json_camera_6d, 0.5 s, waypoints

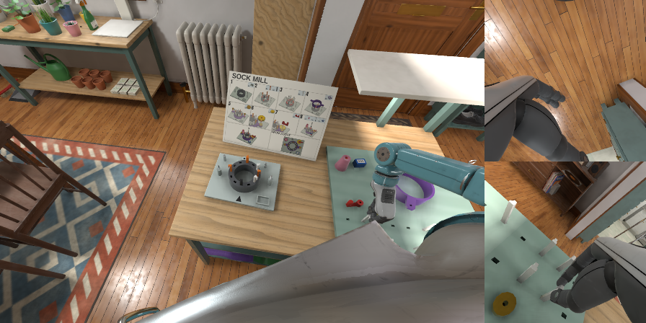R 421 179 679, 1 58 81, -15 80 -58, 1, tips 15 35 124, 16 57 126, 6 43 68. L -254 848 356, 15 92 -36, 18 -39 -90, 96, tips 15 12 123, 21 -106 124, 4 -106 125. Base. Head -21 54. Camera 1505, 0 -59 -81
{"right": {"position": [0.421, 0.179, 0.679], "rotation": [0.988, 0.120, -0.094, -0.152, 0.804, -0.575], "gripper": 0.001, "thumb": [0.015, 0.035, 0.124], "index": [0.016, 0.057, 0.126], "middle": [0.006, 0.043, 0.068]}, "left": {"position": [-0.254, 0.848, 0.356], "rotation": [0.973, -0.067, 0.223, 0.180, -0.388, -0.904], "gripper": 0.096, "thumb": [0.015, 0.012, 0.123], "index": [0.021, -0.106, 0.124], "middle": [0.004, -0.106, 0.125]}, "base": [0.000, 0.000, 0.000], "head": [-0.364, 0.942]}

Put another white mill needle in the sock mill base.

{"right": {"position": [0.408, 0.151, 0.653], "rotation": [0.986, 0.131, -0.103, -0.166, 0.802, -0.573], "gripper": 0.000, "thumb": [0.016, 0.048, 0.120], "index": [0.018, 0.044, 0.121], "middle": [0.006, 0.044, 0.063]}, "left": {"position": [-0.255, 0.848, 0.357], "rotation": [0.972, -0.064, 0.225, 0.183, -0.392, -0.902], "gripper": 0.096, "thumb": [0.015, 0.012, 0.123], "index": [0.021, -0.106, 0.124], "middle": [0.004, -0.106, 0.125]}, "base": [-0.001, -0.001, 0.000], "head": [-0.364, 0.942]}
